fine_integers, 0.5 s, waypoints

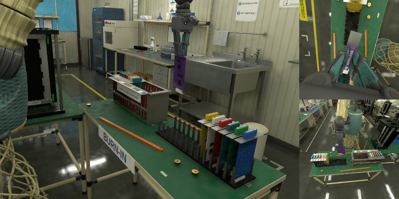R 739 -401 418, 0 -2 -100, -94 35 -1, 12. Base. Camera -84 -1080 538, 65 69 -32, 73 -68 4
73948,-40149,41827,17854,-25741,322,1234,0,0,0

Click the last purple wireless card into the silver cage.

76472,-29465,42077,26336,-17004,252,0,24,1,-8
